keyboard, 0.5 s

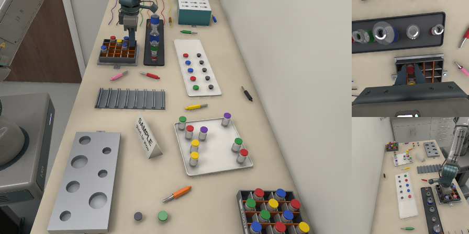R -138 538 929, -1 100 0, 5 0 -100, 20. Camera 587, 5 72 69, 100 -7 0

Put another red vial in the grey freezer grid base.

> z10
